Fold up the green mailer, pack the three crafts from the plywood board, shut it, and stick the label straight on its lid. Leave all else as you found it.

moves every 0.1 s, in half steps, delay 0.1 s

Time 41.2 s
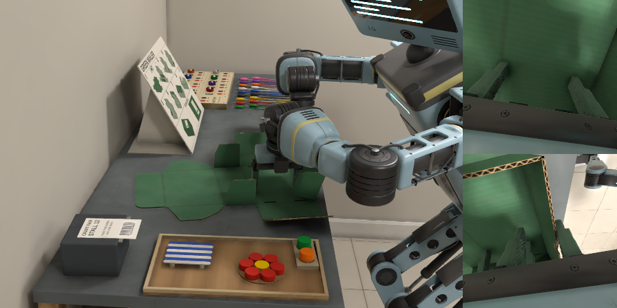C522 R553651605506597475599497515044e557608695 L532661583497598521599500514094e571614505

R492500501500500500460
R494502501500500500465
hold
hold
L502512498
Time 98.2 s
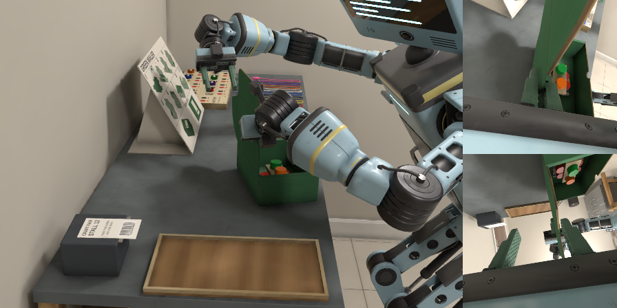C522 R496609631517557420598499520062e558594698 L518622575486557581598498518007e585618489

R511552487
R532520497e516506555
R546502501
R554500495
R553502483
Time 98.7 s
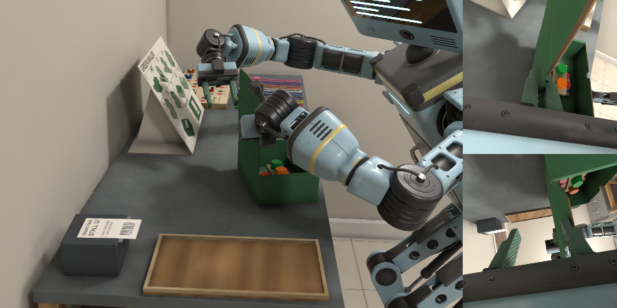C522 R499619629516557420598499519062e560599705 L519622574487558581598498517007e585617489

R547502469
R544506459
R541508454
R523510453
R503508451
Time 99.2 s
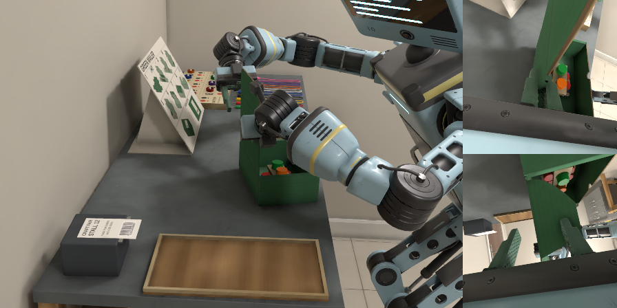C522 R512620620517557420598498519062e563600712 L519622574487558581599498517007e585617489

R491510453
R488510459
R492506477
R495502492
hold
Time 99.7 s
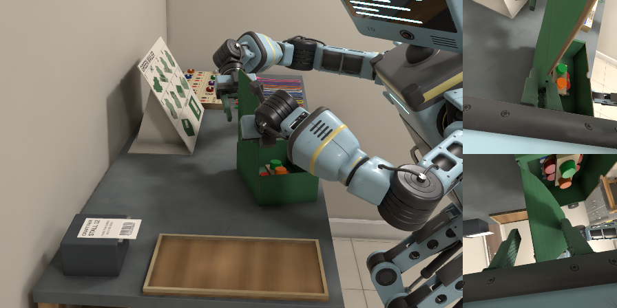C522 R512622609517557420598498520062e560600704 L518622574486558581598498519007e585617489

hold
R500500500500500500460 L500500500
R500500500500500500460
R500500500500502500460
R500500500500502500460
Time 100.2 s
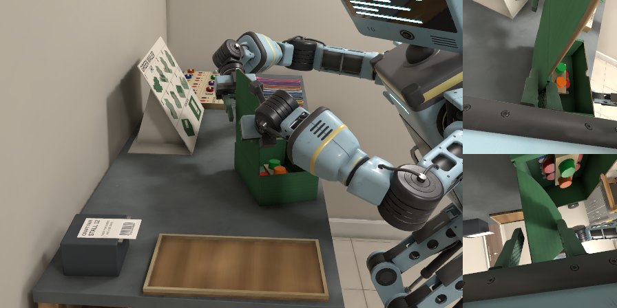C522 R511622610517557420598498520044e560601704 L518622574486557581598498519007e585617489

R500500500500500500490
R500500498500500500484
hold
R500500500
hold
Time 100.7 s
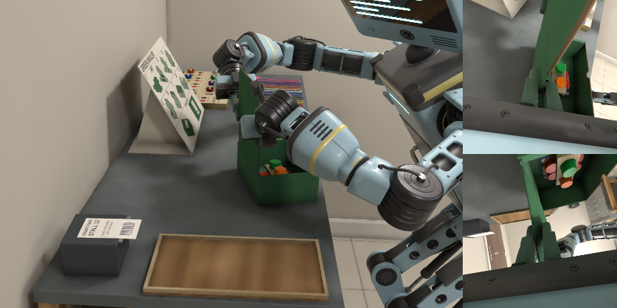C522 R511622610517557420598498519007e560601704 L519622574487558581598498518007e585617489

hold
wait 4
R502500500500502504500 L500500500500498502500
R508500501497502514500e508492523 L510500503497498514500
R518502502495500527500 L519502504495498527500
R522504504493502533500 L525504506495498531500
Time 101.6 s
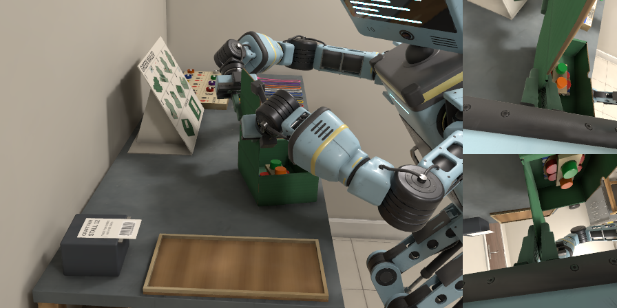C522 R512622610515557419598503520006e560600706 L519622575484558580598503518007e586618488

R522506504493502533500 L523506506495498533500
R521506504493502533500 L522508504495500533500
R521508504493502533500 L522508504495500533500
R521510504493500533500 L523510506495500531500
R521512504493500531500 L521512506495500531500e534500478
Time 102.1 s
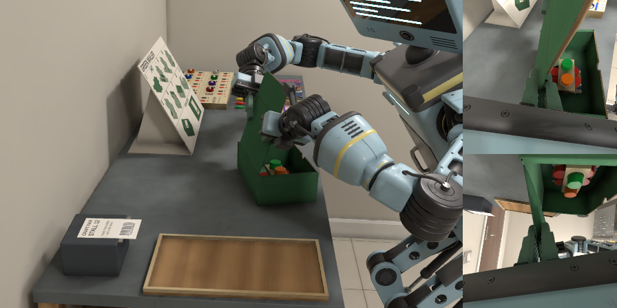C522 R519624611497554416592534518006e566601719 L526623576466554577592534517007e595619481

R521514504493502531500 L521514504495500531500e534500480
R518514502493502531500 L521516504495500531500e532502483
R518516502493500531500 L521516504495500531500
R516516502493500531500e519500524 L519518504495500531500
R514518503493502531500e516496518 L517518504495500531500
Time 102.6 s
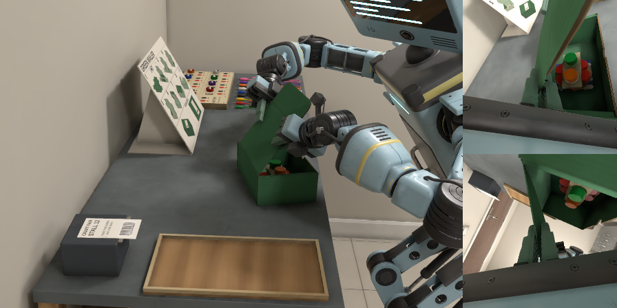C522 R524627612481546413577562516006e572604728 L531626577450546573577562514007e604619476

R514518503493502529500e514498515 L517518504497500526500
R508512501496500517500 L510512503500500516500
R502504500498500504500
L500502502
hold
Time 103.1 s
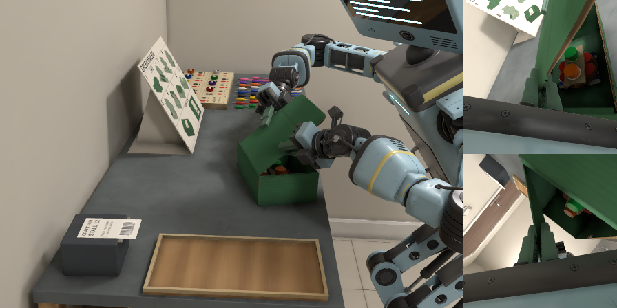C522 R527630613473538411563577513006e575603731 L534630577441537572563577512007e609621474

R498502498498502500540
R498502498498502500540
R498500500500500498540
R500498500500500498540
R500500500500500500526
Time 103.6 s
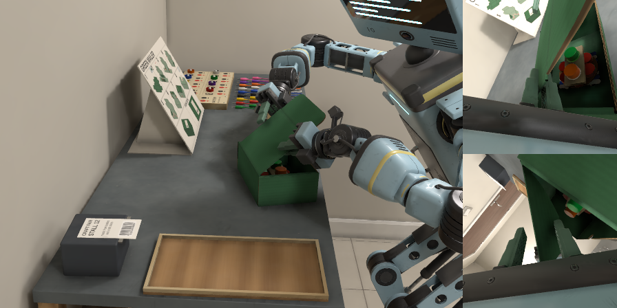C522 R527630613473537411563577513051e575603731 L534630577441537572563577512007e609621474

hold
hold
hold
R501498508
R507486546
R511470583502500500500
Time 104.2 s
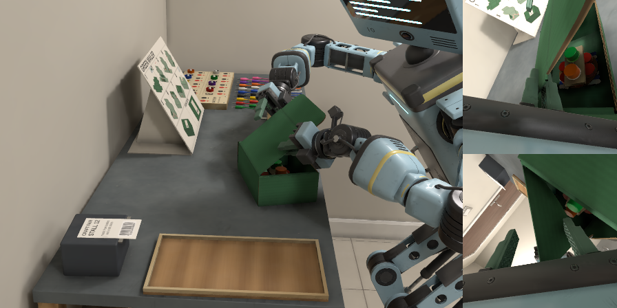C522 R527630613473537411563577513069e576603732 L534630577441537572563577512007e609621474

R501450588510506497500
R489434569519514492500
R474418541531524487500
R466412520539530484500e484392463
R476420486539532484500
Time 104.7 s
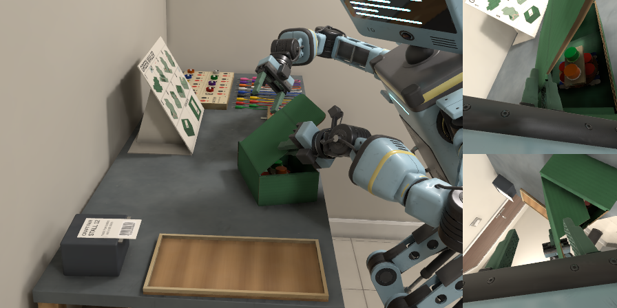C522 R526615632467551421569571516069e586596740 L535629578441537572563577512007e609621474

R493438454537532484500
R510462425533528487500e449422399
R522480405529522489500e442450385
R528488401525520489500e449456375 L498502498500500498500
R528486401525520489500e460460367
